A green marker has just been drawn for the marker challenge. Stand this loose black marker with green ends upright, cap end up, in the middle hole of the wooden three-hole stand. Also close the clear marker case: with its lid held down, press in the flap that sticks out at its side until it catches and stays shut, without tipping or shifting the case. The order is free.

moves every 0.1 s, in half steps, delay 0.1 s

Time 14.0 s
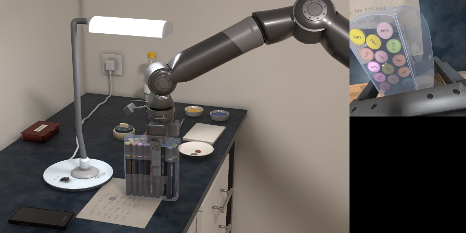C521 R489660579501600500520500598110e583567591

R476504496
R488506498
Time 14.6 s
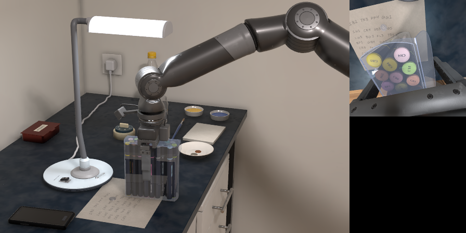C521 R486662578500600500520500598110e580570590

R500504500
R500500500500500500460
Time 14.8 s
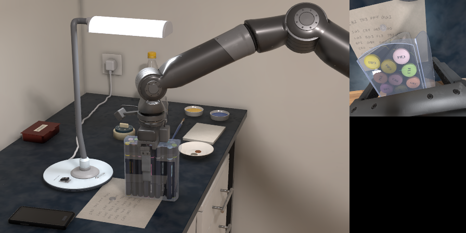C521 R486663578500600500520500598096e580571589

R500500500500500500460
R500498500500500500460
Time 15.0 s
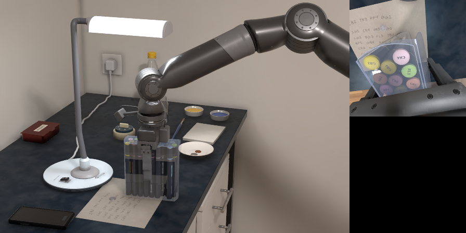C521 R486663578500600500520500598078e580571590

R500500500500500500464
hold
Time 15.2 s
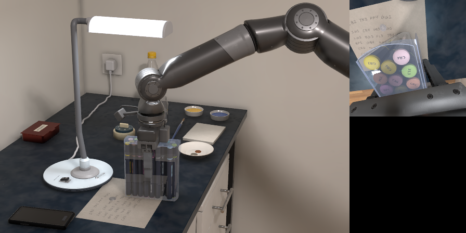C521 R486663578500600500520500598060e580571589

hold
hold
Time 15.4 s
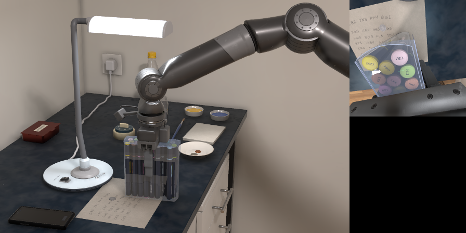C521 R486663578500600500520500598049e580571589

R500498500500500500510
hold
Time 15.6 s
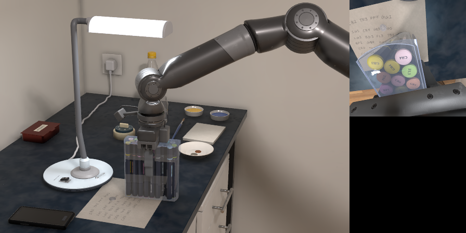C521 R486663578500600500520500598049e580571589

hold
hold
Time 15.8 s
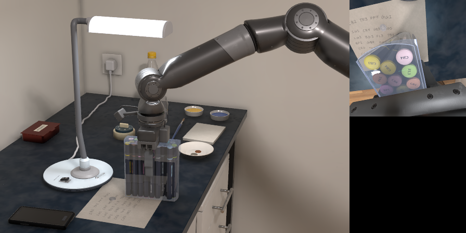C521 R486663578500600500520500598052e580571589

hold
hold
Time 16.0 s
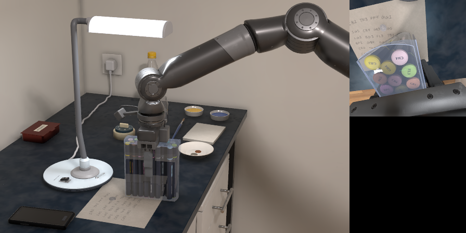C521 R486663578500600500520500598059e580571589

R500500500500500500527
R500496500
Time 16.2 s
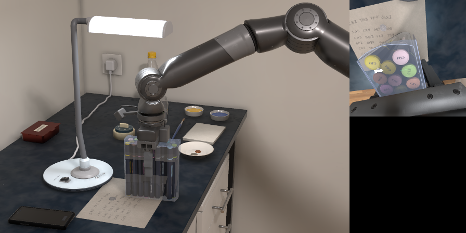C521 R486663578500600500520500598068e580571589

R500492500
R500484500
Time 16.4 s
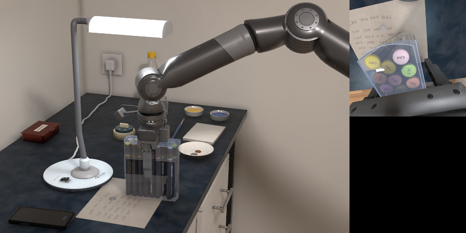C521 R486662578500600500520500598086e580570589

R502482500
R500488500
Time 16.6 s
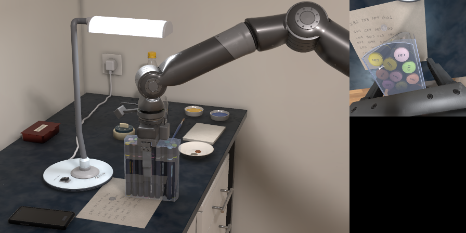C521 R486660578500600500520500598086e581569589

R500496500
hold
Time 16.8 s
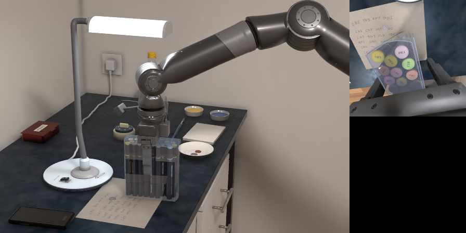C521 R486660578500600500519500598086e581569589

hold
R517498497
R538496492
